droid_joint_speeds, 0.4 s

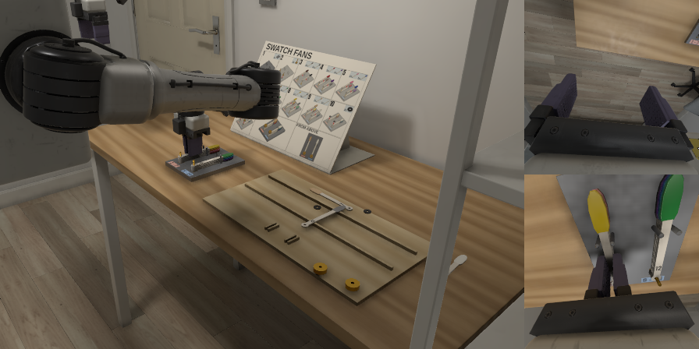R joints 78 -3 -99 83 -101 80 -93, 442 136 41, 0 1 -100, 2 -100 -1, 9. L joints 16 107 -5 126 110 -89 32, 332 443 304, 0 0 -100, 0 -100 0, 94. Torso joints 382. Base. Camera -146 -890 538, 56 70 -44, 78 -63 0

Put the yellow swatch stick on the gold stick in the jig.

[0.00, 0.00, 0.00, 0.00, 0.00, 0.00, 0.00, 0.75, 0.00, 0.00, 0.00, 0.00, 0.00, 0.00, 0.00, 0.00, 0.000, 0.000, 0.000, 0.000]
